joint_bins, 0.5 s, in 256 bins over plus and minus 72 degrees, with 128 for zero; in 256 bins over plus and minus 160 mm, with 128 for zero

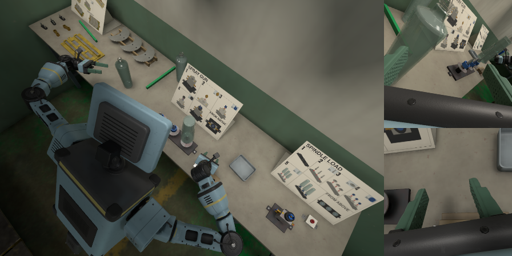R joints 106 66 -71 137 -129 77 64, 510 -246 124, 68 11 -72, 14 -99 -1, 60. L joints 74 96 -58 68 7 79 -71, 460 589 209, 61 -78 -9, -65 -57 51, 110. Torso joints 336. Base. Camera 134 -333 1190, 37 24 -90, 66 -74 7

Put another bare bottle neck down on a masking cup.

128 128 128 128 128 128 128 140 123 118 115 127 149 111 60 254 128 128 128 128
